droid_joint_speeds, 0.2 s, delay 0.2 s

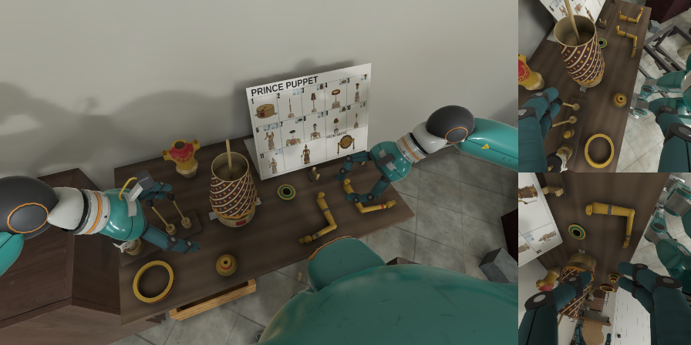R joints 50 68 -34 130 -87 70 47, 357 -117 195, 3 57 -82, -95 -25 -21, 35, tips 0 -26 145, 12 25 147, -12 26 147. L joints -18 89 38 134 -66 64 -120, 312 279 261, 23 -53 -81, -91 -41 1, 122, tips 0 70 145, 12 -69 147, -12 -69 146. Torso joints 470. Base. Camera 87 169 709, 55 -13 -82, -18 -98 3

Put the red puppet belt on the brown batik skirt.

[0.02, 0.01, 0.02, 0.01, 0.01, 0.00, 0.01, 0.72, 0.000, 0.000, 0.000, 0.000, 0.000, 0.000, 0.000, 0.000, 0.000, -0.40, -0.03, -0.21, 0.01, -0.50, -0.11, -0.16, 0.03, 0.000, 0.000, 0.000, 0.000, 0.000, 0.000, 0.000, 0.000, 0.000, -0.005, 0.000, 0.000, 0.00]
